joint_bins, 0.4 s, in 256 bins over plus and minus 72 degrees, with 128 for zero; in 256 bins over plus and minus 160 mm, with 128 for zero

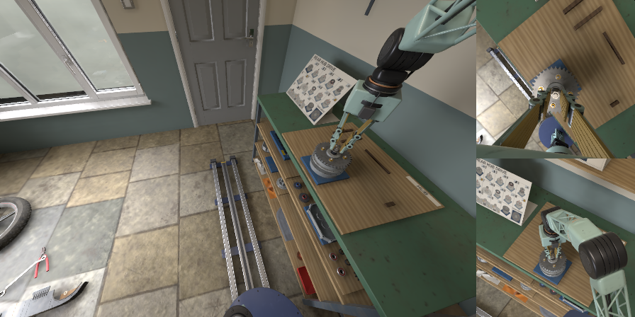R joints -33 29 104 0 47 11, 636 399 175, 0 0 -100, 38 -93 0, 26. Torso joints 42. Camera 25 272 647, 38 52 -77, 81 -59 0

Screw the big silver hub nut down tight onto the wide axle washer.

128 128 128 128 128 66 38 128
